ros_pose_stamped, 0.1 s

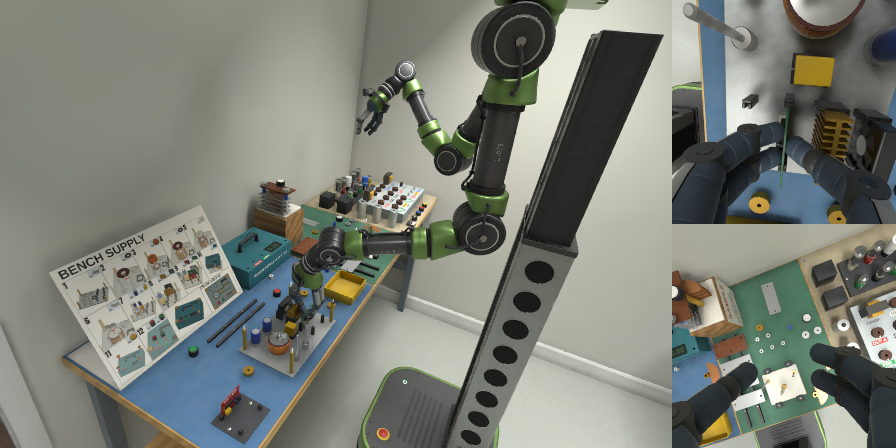R 534 -266 1243, 37 -4 -93, -26 -96 -6, 42, tips 0 -30 145, 12 29 147, -12 29 146. L 408 315 859, -7 2 -100, 100 1 -7, 1, tips 0 10 145, 12 -8 146, -12 -8 147. Base. Camera 23 1028 1556, 37 -81 -46, -89 -45 9
right_pose: {position: {x: 0.5341, y: -0.2663, z: 1.2426}, orientation: {x: -0.973, y: 0.133, z: -0.190, w: 0.006}}
right_gripper: {position: 0.0417}
right_thumb: {thumb_x: 0.0000, thumb_y: -0.0299, thumb_z: 0.1453}
right_index: {index_x: 0.0115, index_y: 0.0290, index_z: 0.1469}
right_middle: {middle_x: -0.0115, middle_y: 0.0288, middle_z: 0.1464}
left_pose: {position: {x: 0.4075, y: 0.3153, z: 0.8588}, orientation: {x: -0.705, y: -0.708, z: 0.019, w: 0.030}}
left_gripper: {position: 0.0005}
left_thumb: {thumb_x: 0.0000, thumb_y: 0.0096, thumb_z: 0.1453}
left_index: {index_x: 0.0115, index_y: -0.0081, index_z: 0.1463}
left_middle: {middle_x: -0.0115, middle_y: -0.0079, middle_z: 0.1469}
base: {forward: 0.0000, left: 0.0000, turn_left: 0.000}

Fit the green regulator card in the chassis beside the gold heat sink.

right_pose: {position: {x: 0.5341, y: -0.2661, z: 1.2428}, orientation: {x: -0.973, y: 0.133, z: -0.190, w: 0.006}}
right_gripper: {position: 0.0416}
right_thumb: {thumb_x: 0.0000, thumb_y: -0.0301, thumb_z: 0.1453}
right_index: {index_x: 0.0115, index_y: 0.0287, index_z: 0.1469}
right_middle: {middle_x: -0.0115, middle_y: 0.0286, middle_z: 0.1462}
left_pose: {position: {x: 0.4078, y: 0.3156, z: 0.8590}, orientation: {x: -0.705, y: -0.708, z: 0.019, w: 0.030}}
left_gripper: {position: 0.0086}
left_thumb: {thumb_x: 0.0000, thumb_y: 0.0146, thumb_z: 0.1453}
left_index: {index_x: 0.0115, index_y: -0.0121, index_z: 0.1463}
left_middle: {middle_x: -0.0115, middle_y: -0.0129, middle_z: 0.1469}
